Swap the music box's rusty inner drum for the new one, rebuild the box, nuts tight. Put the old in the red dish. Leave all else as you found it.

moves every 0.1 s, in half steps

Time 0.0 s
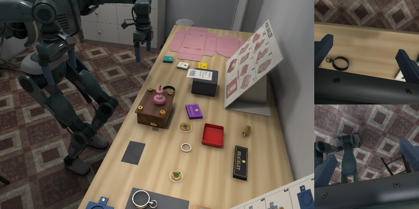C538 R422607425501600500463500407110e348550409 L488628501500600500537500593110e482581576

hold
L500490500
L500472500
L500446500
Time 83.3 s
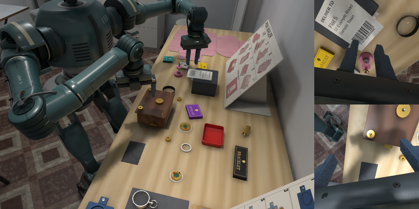C538 R486623415502597522599495512110e433588352 L544629485500600500402501480029e527584559

R504502518483528507500e531468517 Le502498499
R502504514485526507500e528472516
R504502511487522504500e524474515
R503504510486520502500e522474516
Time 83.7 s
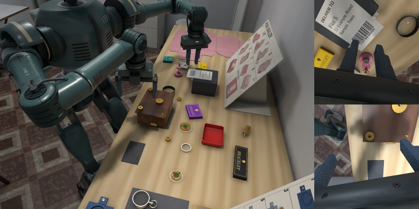C538 R487623418500599512600500495110e439582355 L544629485501600500402501480029e527583559

R502502508488518502500e519478515
R502502506490518501500e514478512
R501500504492514501500
R501502504492512501500
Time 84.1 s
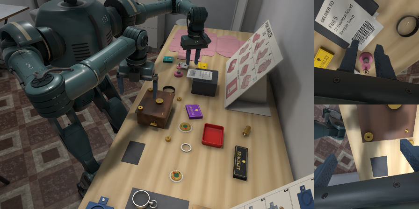C538 R487624419500600503598500480110e442578358 L544629486500600500402500480029e527584559

R501500504494508502500
R501502502496504501500
hold
hold
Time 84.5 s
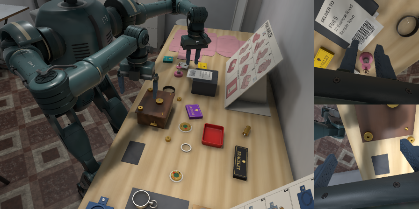C538 R488624420500600500597500477110e444577359 L544629485500600500402501480029e527584559

hold
R500512500500502500460
R500526500500502500460
R500542500500500500460
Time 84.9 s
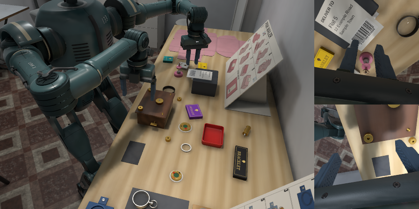C538 R488627420500600500597500476090e444578359 L544629485500600500402501480029e527584559

R500550500500498500460
R500544500500500500460
R500530500500500500460
R500514500500500500462
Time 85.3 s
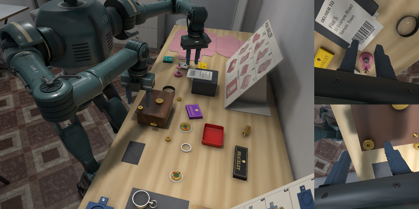C538 R488635420500600500597500476054e444583359 L544629485500600500402501480029e527584559

hold
hold
hold
R505514503
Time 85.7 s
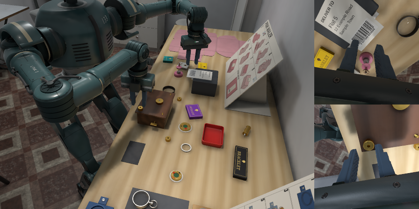C538 R488636420500600500597500476030e444583359 L544629485500600500402501480029e527584559

R508526504
R508532504
R503526503
R501516502
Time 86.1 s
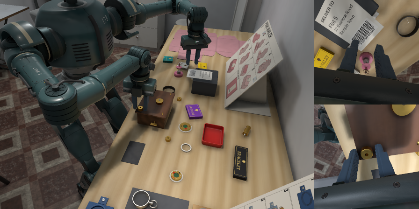C538 R489642421499600500597500476030e445586360 L544629485500600500402501480029e527584559

R500506500502500499470
hold
hold
hold
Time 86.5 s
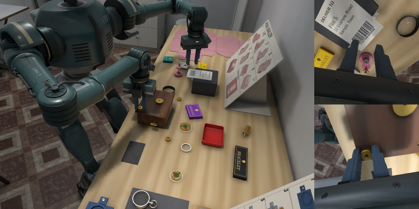C538 R489642421500600501597500476019e444587360 L544629485500600500402501480029e527584559

R500500500500492500500
R500500500500452500500
R500500500500406500500
R500500500500382500500
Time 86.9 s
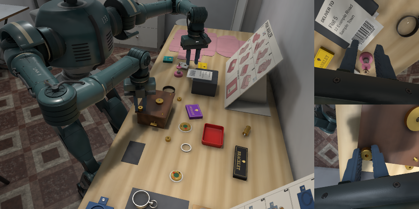C538 R489642421500600500598500520018e444586360 L544629485500600500402501480029e527584559

R502500499499378498500
R502500499500376500500
R502500499500376500500e499486498
R503500501502378499500
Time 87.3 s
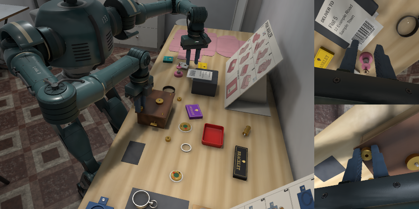C538 R489642420500600500556500583018e445585360 L544629485501600500402501480029e527584559

R503500501502378499500
R503500501502378499500
R503500503502376499500
R503500503502376499500
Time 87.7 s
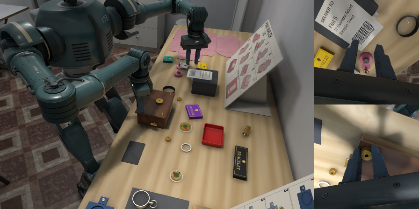C538 R489642420500600499462500592018e444584360 L544629485501600500402501480029e527584559

R503500503502378499500
R501500504502378499500
R501500504502376499500
R501500504503376501500
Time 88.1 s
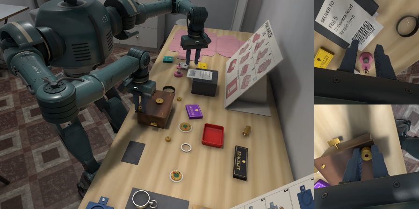C538 R489642420500600499404501530018e444584360 L544629485500600500402501480029e527584559

R501500504503376501500
R501500504503378501500
R499500504503378501500
R499500504501378502500
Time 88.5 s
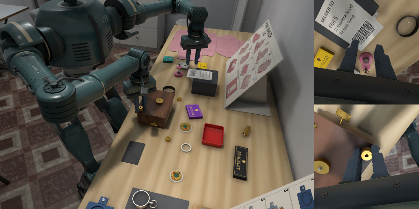C538 R489642420500600500416500446018e444584360 L544629485500600500402501480029e527584559

R499500504501376502500
R499500504501376502500
R499500503501376502500e503492501
R499500503501378502500
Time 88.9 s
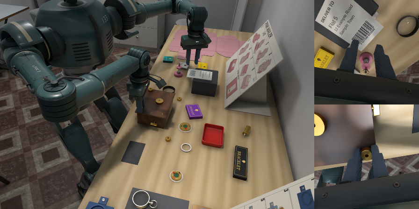C538 R489642420501600500489500401018e445583360 L544629485501600500402501480029e527583559

R499500503501378502500
R498500501501376502500
R498500501501384502500
R498500501501426502500
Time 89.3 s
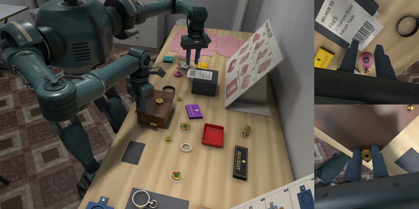C538 R489642421500600500560500420018e445583360 L544629486500600500402501480029e527583559

hold
R500500500500496500500
hold
hold
R500500500500548500510
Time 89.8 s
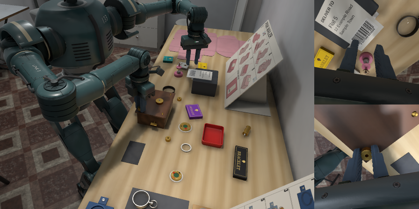C538 R489642421500600500569500428018e445583360 L544629485500600500402501480029e527583559

R500500500500598500509
R500500500500622500500
R500500500500624500500
R500500500500624500500
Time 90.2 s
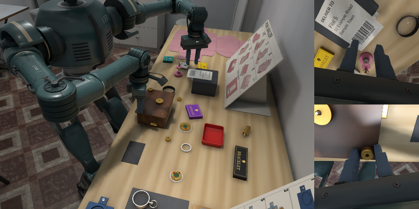C538 R489642421500600500488500401027e445584360 L544629485500600500402501480029e527583559

R500498500500624500500e502494499
R500498500500624500500
R500500500500624500500
R500502500500622500500
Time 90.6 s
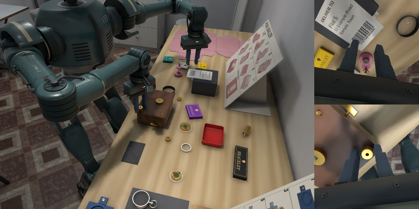C538 R489642421500600500416500446027e445583360 L544629486500600500402500480029e527583559

R500500500500622500500
R500500500500624500500
R500500500500624500500
R499500498498624501500
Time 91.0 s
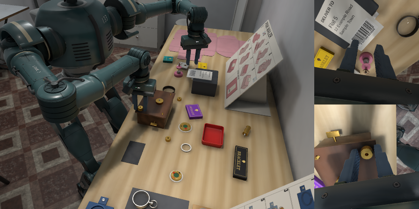C538 R489642421500600500405500531027e445584360 L544629485500600500402501480029e527583559

R500500500498624501500
R500500500500624500500
R500500500499624498500
R500500500499624498500
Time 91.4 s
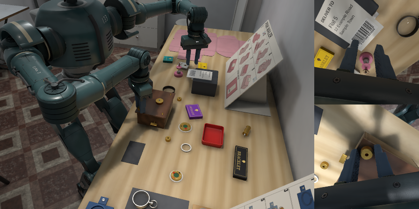C538 R489642420500600500454500589027e444585360 L544629485500600500402501480029e527583559

R501500502500622500500e499494498
R500500500500622500500
R500500500500624500500
R500500500500624500500
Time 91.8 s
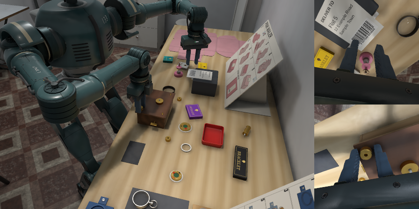C538 R489642421500600500540500592027e445584360 L544629486500600500402500480029e527584559

R500500500500624500500
R500500500500624500500
R500500500500624500500
R500500500500624500500
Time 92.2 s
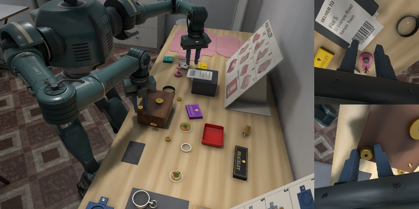C538 R489642421500600500599500516027e444585360 L544629485500600500402501480029e527584559

R500500500500608500482
R500500500500526500500
R500500500500434500500
R500500500500386500500
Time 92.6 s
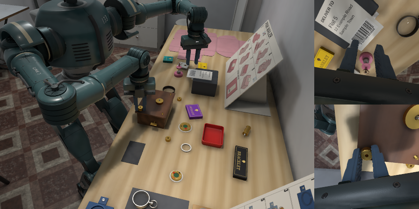C538 R489642421500600500599500516018e444586360 L544629485501600500402501480029e527584559

R502500499500378500500
R502500499500376500500
R502500499500376500500
R502500499500376500500
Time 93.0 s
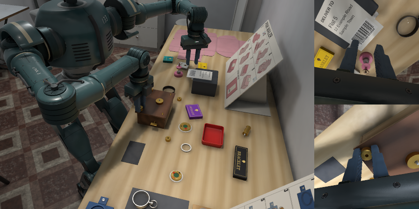C538 R489642421500600500559500581018e444585360 L544629485501600500402501480029e527584559

R502500499500376500500
R503500501500376500500
R503500501500376500500
R503500501500376500500e503488501
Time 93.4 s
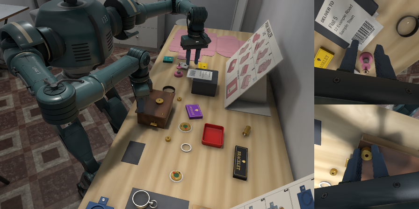C538 R489642420500600500464500593018e444585359 L544629485501600500402501480029e527584559

R503500501500376500500
R503500503500376500500
R503500503500376500500
R501500504500376500500
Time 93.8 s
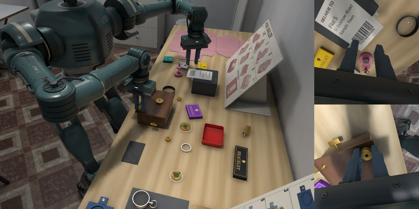C538 R489642420500600500405500531018e444584360 L544629485500600500402501480029e527584559

R501500504500376500500
R501500504501376502500
R501500504501376502500
R501500504503376501500
